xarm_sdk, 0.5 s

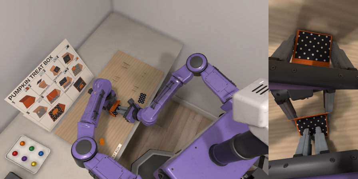R 484 69 56, 73 31 -61, 39 -92 0, 14. L 540 95 36, -19 -8 -98, 40 -92 0, 79. Base. Camera 171 313 1074, 32 -34 -88, -61 -79 8
right.set_servo_cartesian([484.5, 69.2, 56.2, -179.8, -52.1, 22.8])
right.set_gripper_position(127)
left.set_servo_cartesian([540.4, 94.6, 35.8, 179.9, 11.8, 23.3])
left.set_gripper_position(718)
base.move(0.0, 0.0, 0.0)

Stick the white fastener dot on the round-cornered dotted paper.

right.set_servo_cartesian([485.5, 69.5, 91.5, -180.2, -35.6, 23.0])
right.set_gripper_position(107)
left.set_servo_cartesian([528.1, 88.7, 49.4, 180.3, 28.3, 23.4])
left.set_gripper_position(633)
